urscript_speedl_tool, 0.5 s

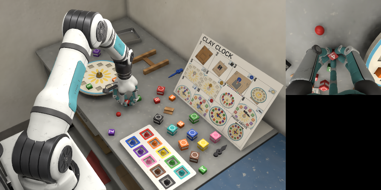R -105 1040 1062, 0 100 0, 29 0 96, 27, tips 0 -20 147, 19 -6 147, 12 18 146, -13 18 147, -20 -7 146. Base. Camera 1838, -2 69 73, 100 3 0

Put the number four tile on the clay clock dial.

speedl(in_tool([0.000, 0.000, 0.000, 0.00, 0.00, 0.00]), a=5)
rq_move(243)
set_thumb([0.000, 0.020, -0.011])
set_index([-0.029, 0.009, -0.017])
set_middle([-0.016, -0.024, -0.015])
set_ring([0.018, -0.024, -0.015])
set_little([0.029, 0.007, -0.015])
set_base([0.000, 0.000, 0.000])
